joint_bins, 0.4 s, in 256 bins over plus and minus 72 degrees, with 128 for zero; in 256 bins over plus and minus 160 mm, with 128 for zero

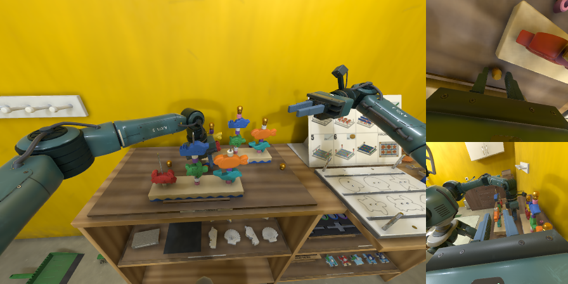R joints 83 52 -60 58 -24 99 -73, 511 -271 272, -14 98 -15, 99 15 0, 27. L joints 94 12 -95 68 -81 78 65, 550 3 35, 3 -17 -98, 18 -97 18, 36. Torso joints 278. Base. Camera 119 -5 409, 86 -4 -52, -5 -100 0

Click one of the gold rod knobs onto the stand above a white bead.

128 128 128 128 128 128 128 63 128 128 128 128 128 128 128 1 128 128 128 128
